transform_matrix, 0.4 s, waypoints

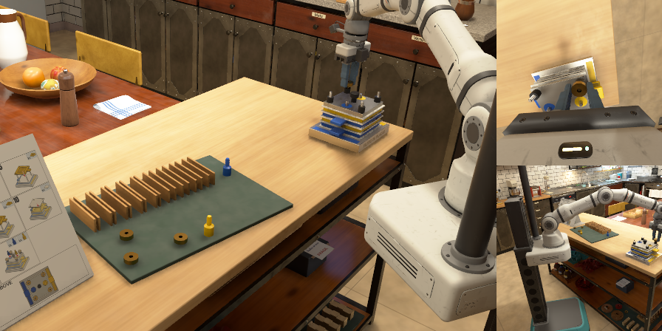R 777 -122 145, -1 1 -100, 34 -94 -1, 29. Base. Camera -692 854 775, 80 -36 -48, -38 -92 5
matrix: 0.939 0.344 -0.006 0.777 0.344 -0.939 0.011 -0.122 -0.002 -0.012 -1.000 0.145; gripper: 0.029
base: 0.000 0.000 0.000

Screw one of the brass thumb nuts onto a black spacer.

matrix: 0.852 -0.523 -0.013 0.776 -0.523 -0.852 0.012 -0.122 -0.018 -0.003 -1.000 0.143; gripper: 0.000
